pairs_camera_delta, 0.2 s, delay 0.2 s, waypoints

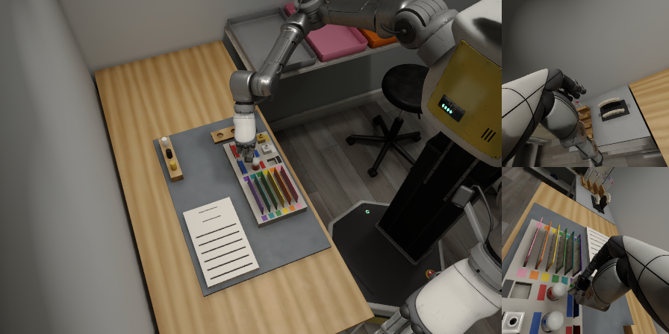R -7 -42 1279, -2 59 80, -1 80 -59, 13, tips 15 29 134, 17 67 135, 7 48 68, -11 46 61. L 231 224 574, 0 57 82, 81 -48 33, 104, tips 9 10 133, 25 -112 135, 7 -113 135, -11 -113 131. Base. Camera 1156, 0 -57 -82

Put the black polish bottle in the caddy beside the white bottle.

R: position x=+75 y=-22 z=+21 rotation rx=+0.1 ry=-10.0 rz=-16.2 grip=-13 thumb thumb_x=+1 thumb_y=+18 thumb_z=-5 index index_x=+3 index_y=-17 index_z=-6 middle middle_x=+0 middle_y=+0 middle_z=+0 ring ring_x=+0 ring_y=+2 ring_z=+0 | L: position x=+0 y=+0 z=+0 rotation rx=+0.0 ry=-0.1 rz=+0.0 | base forward=+0 left=+0 turn_left=+0.0
